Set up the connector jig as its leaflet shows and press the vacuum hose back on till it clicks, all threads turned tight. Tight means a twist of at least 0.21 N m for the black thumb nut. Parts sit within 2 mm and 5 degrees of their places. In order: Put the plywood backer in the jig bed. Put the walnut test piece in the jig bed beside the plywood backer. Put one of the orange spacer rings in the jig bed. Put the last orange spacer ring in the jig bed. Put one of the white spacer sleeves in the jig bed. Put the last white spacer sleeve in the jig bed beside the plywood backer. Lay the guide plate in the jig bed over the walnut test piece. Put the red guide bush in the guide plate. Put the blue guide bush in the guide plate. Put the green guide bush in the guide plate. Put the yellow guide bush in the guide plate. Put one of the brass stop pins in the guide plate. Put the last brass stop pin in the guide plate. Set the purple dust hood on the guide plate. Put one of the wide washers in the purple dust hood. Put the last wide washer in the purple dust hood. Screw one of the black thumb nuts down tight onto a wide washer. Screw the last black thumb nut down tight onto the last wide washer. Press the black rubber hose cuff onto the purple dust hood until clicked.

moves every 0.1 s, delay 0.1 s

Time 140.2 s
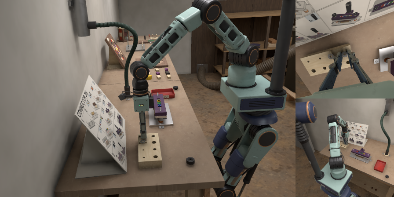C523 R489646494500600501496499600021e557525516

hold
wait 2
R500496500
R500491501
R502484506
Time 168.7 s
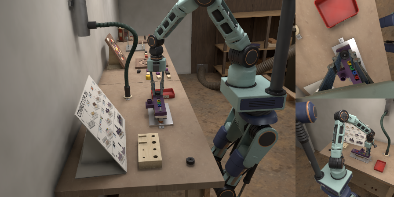C523 R509635585500600500598500479028e562510542

R501500500500552499500
R501500500499551499500
R501500500499551499500
R501500500499551499500e492515479
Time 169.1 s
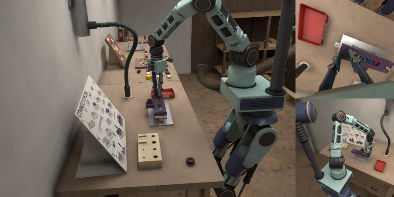C523 R509635585500600500553500415028e559515533

R501500499499551499500
R501500499499552499500
R501500499499551499500
R501500499499552499500
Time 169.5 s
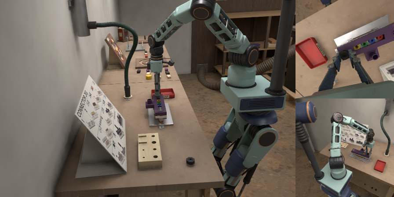C523 R509635585500600500478500402028e556521524

R501500499499548500500
R501500499499530500500
hold
hold
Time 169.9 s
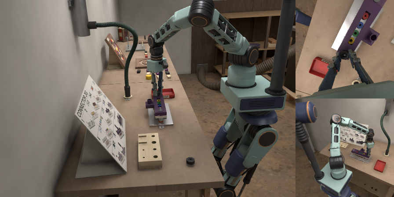C523 R509635585500600501429500429028e553527518

hold
R500500499499498500512
R501500499499494500500
R501500499499476500500e502493507
R501500500500457500500
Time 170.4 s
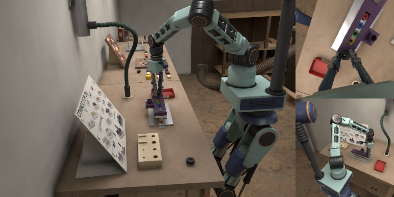C523 R509635584500600500432500427036e553527519

R500500501500449500500
R500500501500449500500
R500500501500449501500
R500500500500449501500
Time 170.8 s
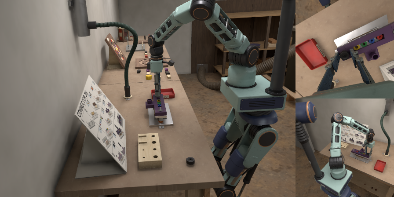C523 R509636584500600500486500401040e556521525

R500499500500449500500
R500499500500448500500
R500500501500448500500
R500500501500449500500e505491516
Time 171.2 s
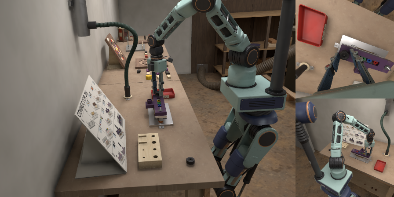C523 R509636584500600500568500427040e559514534

R499500500500449501500
R500500500500448501500
R500500501500448500500
R500500500500449500500
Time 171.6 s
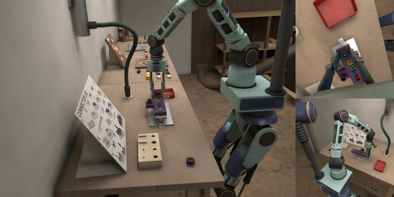C523 R509636585500600500599500486040e562510542

R499500500500449500500
R500499500500448500500
R500500500500448500500
R500500500500449500500e503496512
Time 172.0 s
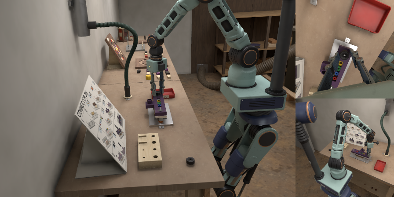C523 R509636585500600500580500560040e564508550

R500500500500449500500
R500500500500449500500
R500500500500448500500
R500500500500449500500
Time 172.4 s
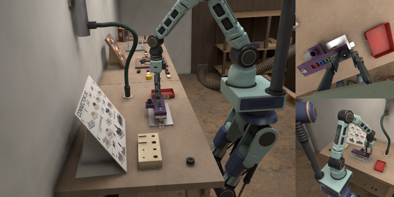C523 R509636585500600501514499599040e566506555

R500500500500449500500
R500500500500448500500
R500500500500449500500
R500500500500448500500e503499510
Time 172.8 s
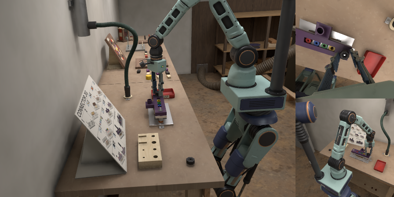C523 R509636585500600501433500574040e568505561

R500500500500448500500
R500500499500452500481
R500500500500472500500
R500500500499496500500
